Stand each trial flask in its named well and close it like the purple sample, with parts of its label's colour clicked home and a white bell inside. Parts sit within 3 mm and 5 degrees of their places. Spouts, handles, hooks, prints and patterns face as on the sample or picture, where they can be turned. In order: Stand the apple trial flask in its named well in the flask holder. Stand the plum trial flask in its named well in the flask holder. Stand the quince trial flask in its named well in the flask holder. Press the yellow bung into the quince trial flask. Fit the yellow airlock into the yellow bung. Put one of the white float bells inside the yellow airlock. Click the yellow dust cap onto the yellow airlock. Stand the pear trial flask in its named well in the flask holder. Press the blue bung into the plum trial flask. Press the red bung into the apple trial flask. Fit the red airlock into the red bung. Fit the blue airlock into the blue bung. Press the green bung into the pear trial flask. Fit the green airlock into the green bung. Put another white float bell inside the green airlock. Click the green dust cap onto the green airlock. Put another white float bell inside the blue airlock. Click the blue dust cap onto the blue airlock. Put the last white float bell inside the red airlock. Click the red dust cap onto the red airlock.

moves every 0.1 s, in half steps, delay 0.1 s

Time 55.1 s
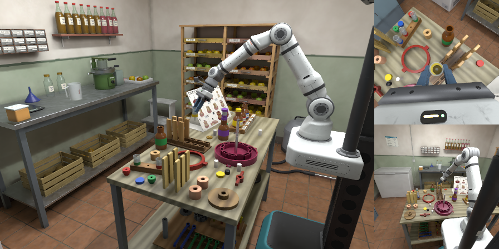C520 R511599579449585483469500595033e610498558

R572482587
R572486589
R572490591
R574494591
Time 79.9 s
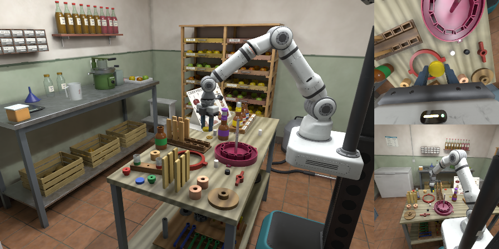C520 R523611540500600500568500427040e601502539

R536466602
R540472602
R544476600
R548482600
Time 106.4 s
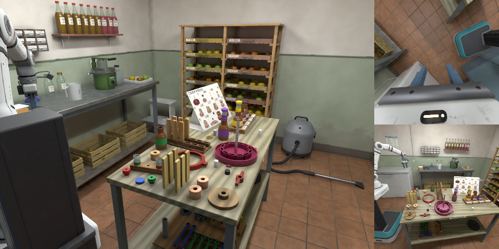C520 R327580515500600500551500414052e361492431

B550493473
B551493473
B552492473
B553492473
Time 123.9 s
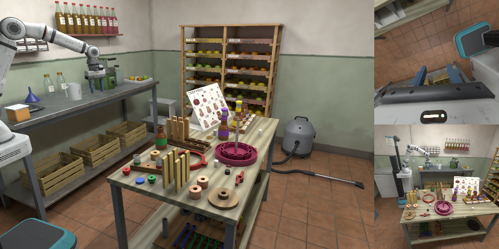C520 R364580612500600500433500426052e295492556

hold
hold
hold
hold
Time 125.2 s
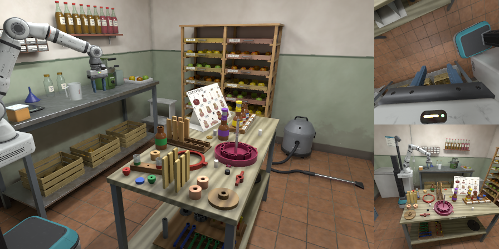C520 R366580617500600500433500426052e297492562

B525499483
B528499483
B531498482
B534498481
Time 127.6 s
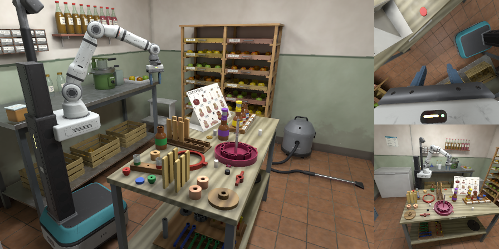C520 R446580674500600500413500450052e364492643

B558494486
B558493486
B557493487
B556493488
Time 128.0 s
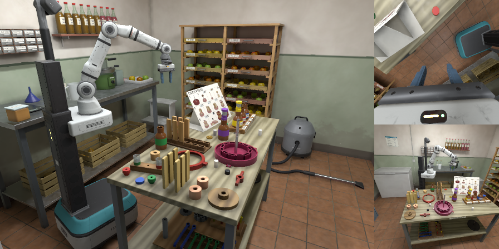C520 R465580684500600500410500456052e381492658

B555493489
B554493490
B553493492
B552493493
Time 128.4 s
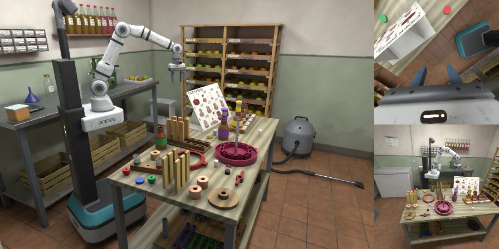C520 R483580691500600500408500461052e398492670

B550493494
B548493494
B546493495
B544493496
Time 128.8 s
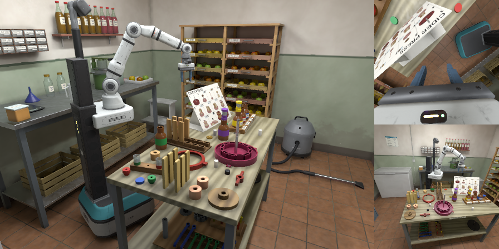C520 R500580697500600500406500466052e413492681

B541493498
B539492498
B537492500
B535492501
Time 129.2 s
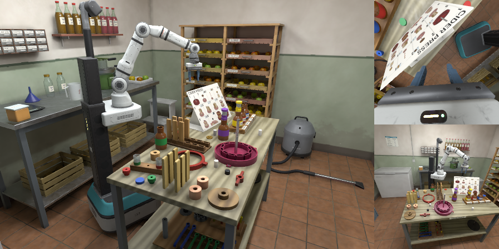C520 R514580701500600500404500470052e426492689

B532492502
B530492504
B527492505
B524492507
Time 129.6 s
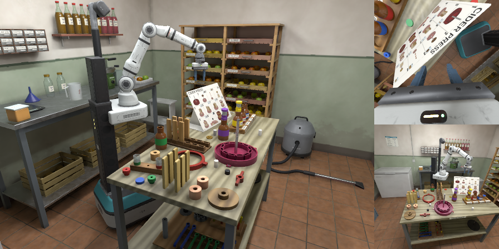C520 R524580704500600500404500474052e437492695

B521492508
B519492508
B516492507
B512492506
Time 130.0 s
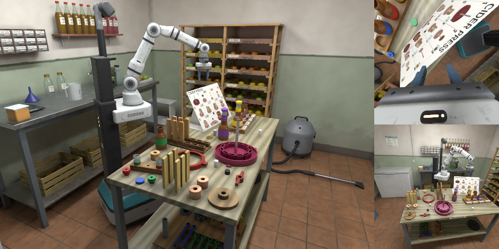C520 R531580707500600500403500475052e443492699

B509492506
hold
hold
hold
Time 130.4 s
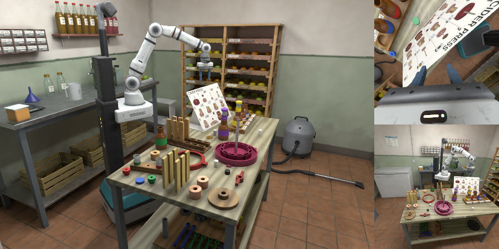C520 R533580709500600500403500475052e445492700

hold
hold
hold
B500500498
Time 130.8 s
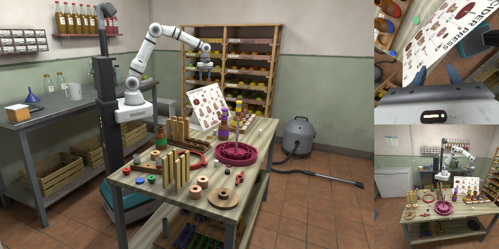C520 R533580709500600500403500474052e445492700

B502500492
B505500481
R502500500 B509500467
B510500454
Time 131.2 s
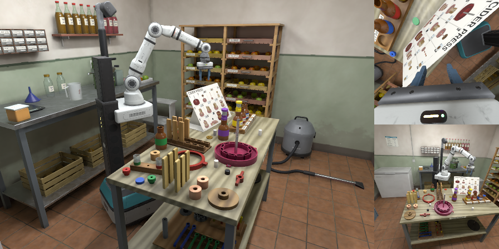C520 R533580708500600500403500475052e446492700

R498498496 B512499442
R500500498 B514498432
R502502498 B515497423
R502502498 B516497415
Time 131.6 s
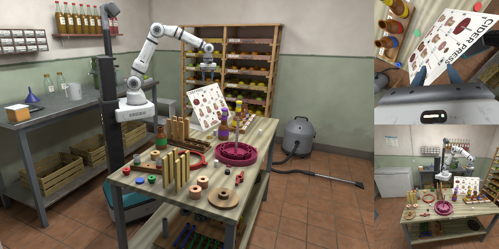C520 R538580693500600500401500487052e450492695

B518495408
B520492405
R504502496 B521492404
B519492404
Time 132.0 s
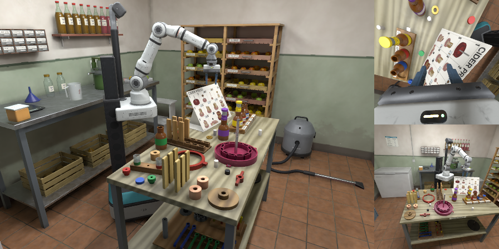C520 R542580664500600500400500509052e456492686

B521488408
B521486411
B518488412
B518484420
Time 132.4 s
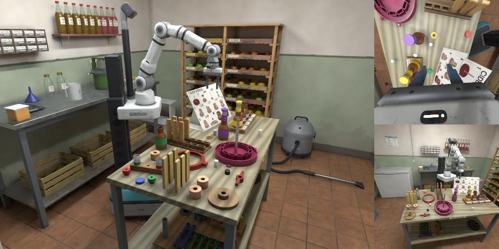C520 R538581630500600500406499534052e461492674

B517480433
B513481436
B511480441
B510476457
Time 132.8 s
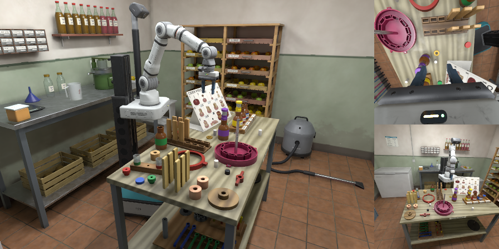C520 R528581604500600500416500555052e463492664

R506506494 B506475463
B503475469
B502473481
B499472493
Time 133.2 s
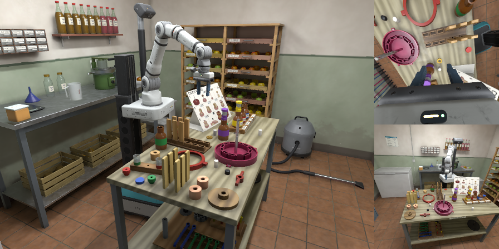C520 R521580591500600500423500564052e464492658

R502502500
hold
hold
hold
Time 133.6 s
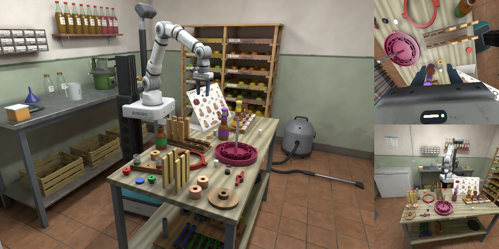C520 R521580590500600500424500565052e464492657

hold
hold
hold
R486502497500502500504 B500500500
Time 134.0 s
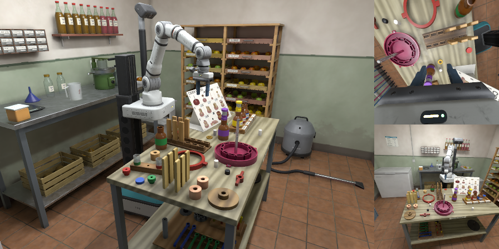C520 R521580590500600500424500565052e464492657

R470506495500506500500
R446524490500512500500
R424542487500518500500
R409556482500524500500
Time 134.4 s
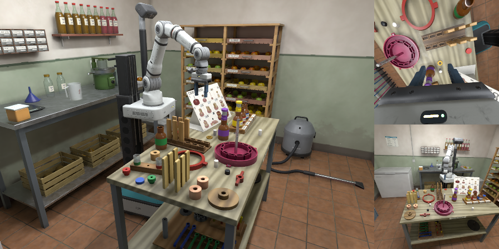C520 R517583589500600500426500568056e462491657

R409564480500526500500
R407562482500526500500
R401556484500528502500
R399552482500528502500
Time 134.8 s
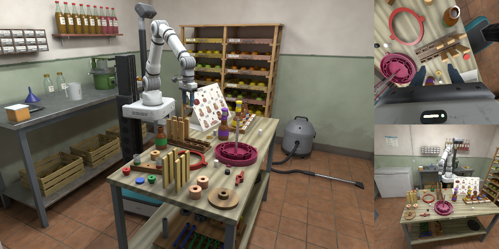C520 R497595586501600500439500579056e456491655

R399552480500526502500
R399550480500526500500
R401550482498526500500
R413550484498524502500
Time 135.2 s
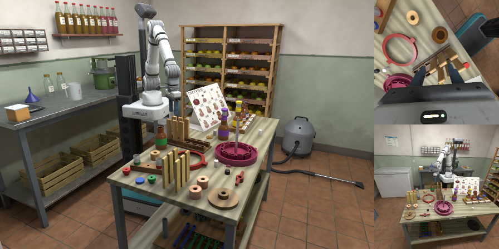C520 R476606582500600500456500590056e450491651

R426548487500520502500
R450538490
R470528495500504500500
R486518499
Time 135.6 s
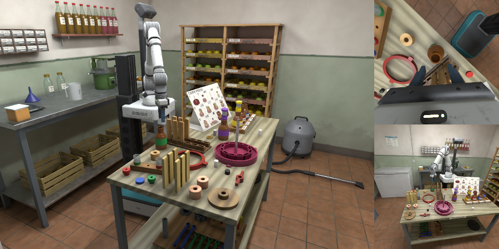C520 R461615579500600500468500595056e445493645

R494510500
hold
R500502500
R502500500500502500500
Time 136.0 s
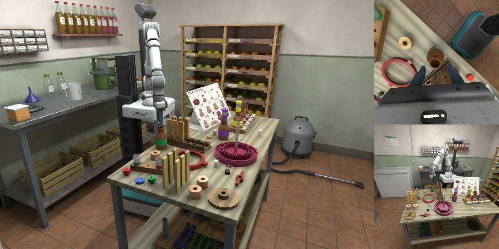C520 R459618579500600500469500595056e445494644

R500500500
hold
hold
R502518496
R502534494
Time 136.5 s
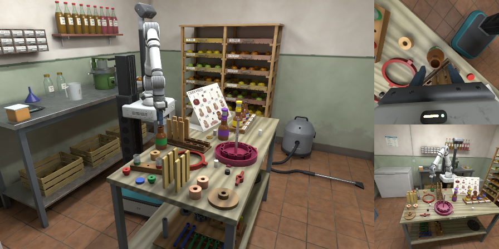C520 R459618579500600500470500595056e445494644

R502548494
R500548496
R500540500
R500526500
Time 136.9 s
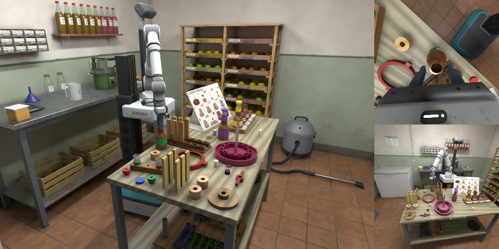C520 R460626578500600500469500595056e446498638

hold
hold
R500500500
R500500500500500500475
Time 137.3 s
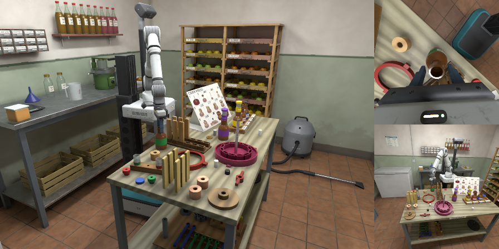C520 R460630578500600500469500595056e447499636

hold
hold
hold
hold
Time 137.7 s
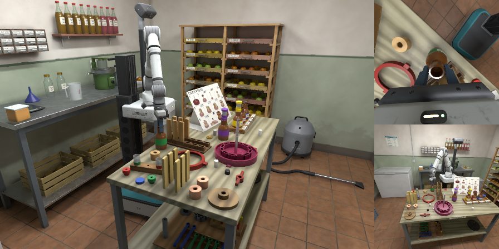C520 R460630578500600500469500595038e447499636

hold
hold
R500500500500500500492
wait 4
R500480500
R500456500500502500500
R502422500500510500500
R506398500500518500500
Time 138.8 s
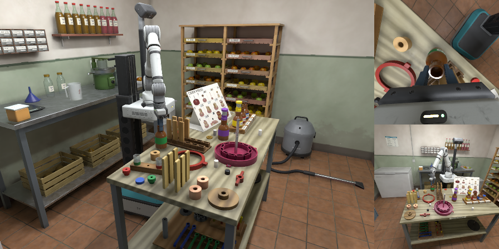C520 R460626578500600500470500595038e446498638

R510386500498526500500
R514386503498532500500
R518394505500534500500
R526404507500534500500
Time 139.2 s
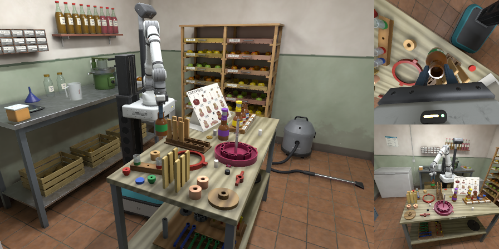C520 R461605578500600500487500599038e444491651

R538410510500536500500
R551412516500538500500
R567424525500538500500
R583442534498538500500
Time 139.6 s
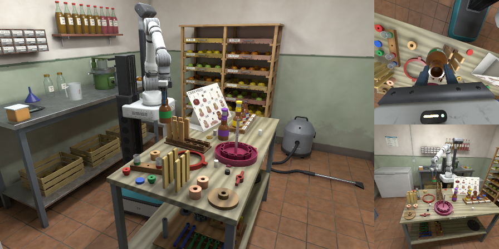C520 R469586580500600500512500599038e444487660

R594464542498538500500
R598482550500538500500
R598498556502538500500
R598508560500538498500
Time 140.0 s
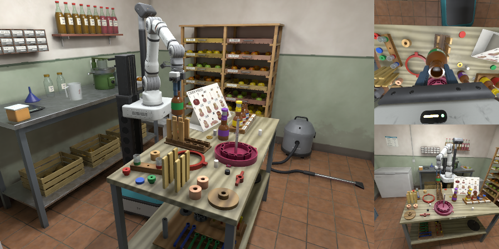C520 R487578588499600500538501592038e448486666

R595512564500540498500
R591514568500540500500
R589514572502538500500
R587514576500538500500
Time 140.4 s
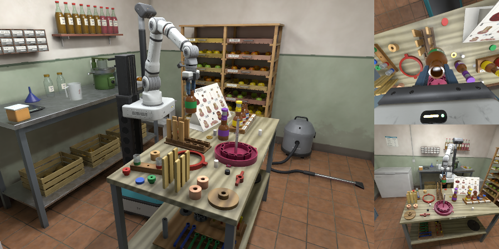C520 R506580601500600500562501578038e453486668

R583510580500538500500
R581510581500538500500
R581508581500538498500
R581508581500538498500
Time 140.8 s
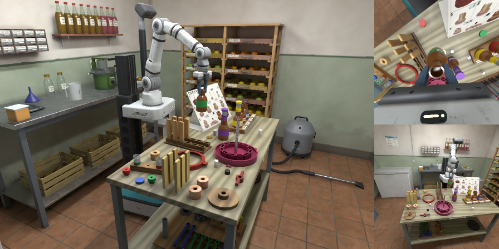C520 R524583617499600500581501559038e459486671

R579506583500538500500
R576506585502540500500
R576504585502540500500
R576502587500538500500
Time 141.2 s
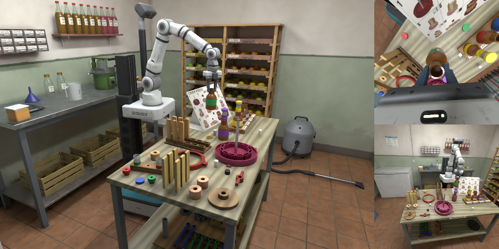C520 R540585634499600500594501535038e466488675

R576500587500538498500
R574502587500540498500
R574500585500540500500
R574500585500540500500
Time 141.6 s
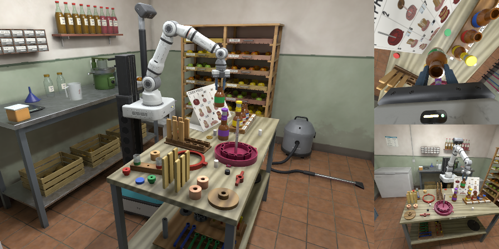C520 R556586652500600500600500508038e475491679

R576498585500538500500
R574496585500538500500
R575494583500540498500
R577496583500540498500
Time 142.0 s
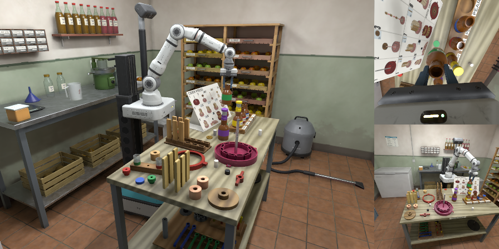C520 R572586669499600500598501480038e486496684

R577494579500540498500
R577492577500538500500
R579492575500538500500
R579496575500540500500
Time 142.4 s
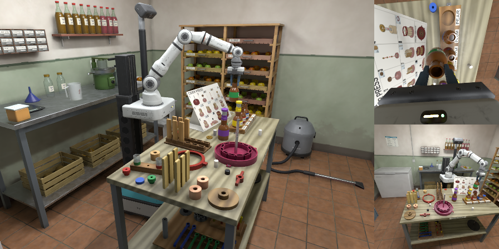C520 R588585685499600500589500454038e498504689

R581502571500540498500
R581508569500538498500
R577522563500536498500
R574540557500534498500
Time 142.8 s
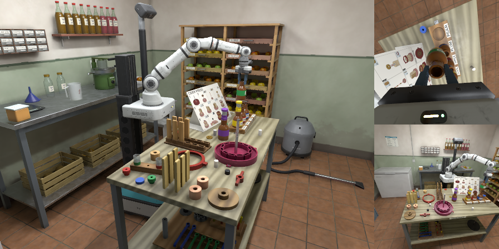C520 R604586700499600500572500431038e512518696

R562564547500534500500
R549582536500532500500
R531590523500524500500
R518584511500512498500
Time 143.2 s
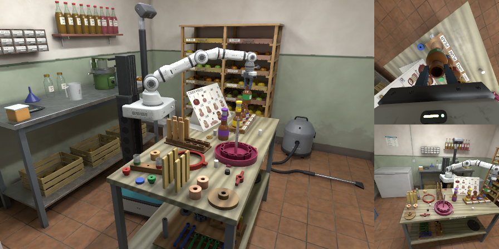C520 R617599710499600500554500416038e525540701

R506562502500506498500
R500538500
R500518502
R498508500
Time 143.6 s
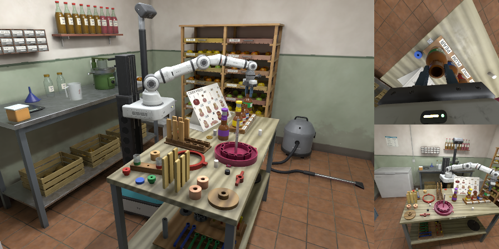C520 R620614712500600500548500412037e528546702

R498502500
hold
hold
hold
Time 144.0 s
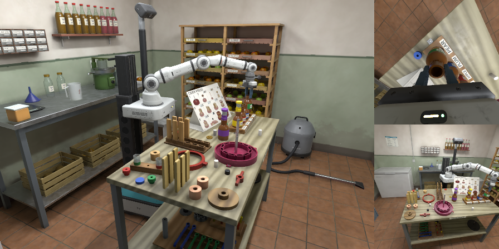C520 R620615712500600500548500412037e528547702

hold
hold
R498494500
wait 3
R498512496500506500500
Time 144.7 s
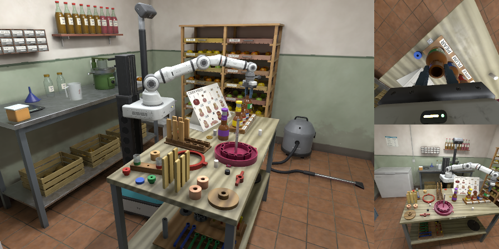C520 R620615712500600500548500412037e528546702

R498528492500510500500
R498536494
R498528498
R496526500
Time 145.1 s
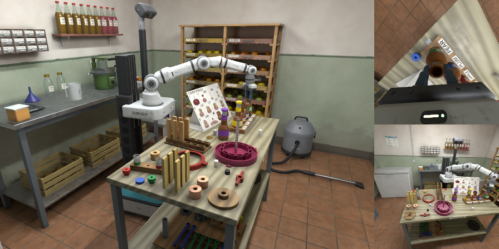C520 R620621711500600500544500410037e528548702

R498528500
R500526500
R500518500
R498506500
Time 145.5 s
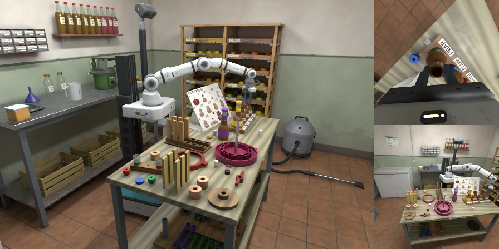C520 R620627711500600500544500410037e529550702

hold
hold
R498500500
R498500500500502500513
hold
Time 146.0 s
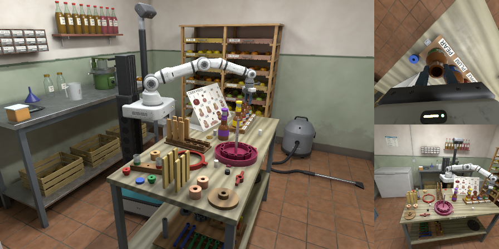C520 R620627711500600500544500410037e529550702

hold
hold
hold
hold
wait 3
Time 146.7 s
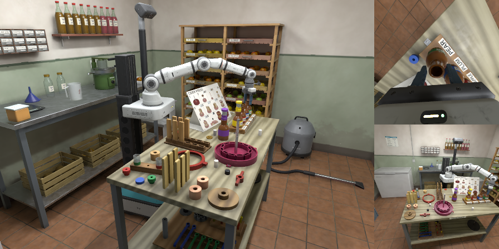C520 R619627711500600500543500410050e529550702

hold
R500480500
R500462500500498500500
R500452502500494500500
R496458506500490500503
R493462516500482500500
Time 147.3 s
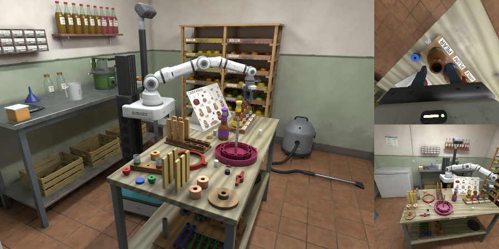C520 R619622711500600500545500411050e528548702

R487468523500474500500
R485474531500466500500
R482480537500462500500
R480490539500460500500
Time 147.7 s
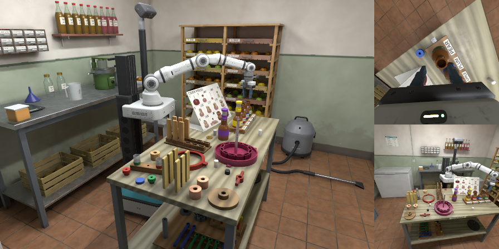C520 R617615715500600500560500420053e526543704

R478498539500460500500
R480510537500462500500
R483522531500462500500
R487532525500460500500
